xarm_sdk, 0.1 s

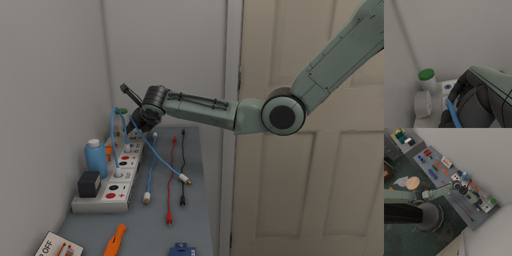R 836 49 62, 66 15 -73, 22 -98 0, 7, tips 22 37 129, 23 76 131, 8 52 89, -13 49 80. Base. Camera 106 768 467, 51 -77 -37, -84 -55 0
arm.set_servo_cartesian([835.9, 48.6, 62.2, -179.7, -42.9, 12.4])
arm.set_gripper_position(55)
arm.move_thumb(22.3, 37.3, 128.9)
arm.move_index(23.4, 75.8, 131.1)
arm.move_middle(7.8, 51.9, 89.0)
arm.move_ring(-13.5, 48.5, 79.5)
base.move(0.0, 0.0, 0.0)

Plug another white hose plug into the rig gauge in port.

arm.set_servo_cartesian([836.2, 48.1, 62.4, -179.8, -43.1, 12.4])
arm.move_thumb(22.3, 37.4, 128.5)
arm.move_index(23.4, 74.5, 131.0)
arm.move_middle(7.8, 52.0, 89.3)
arm.move_ring(-13.5, 48.7, 79.1)
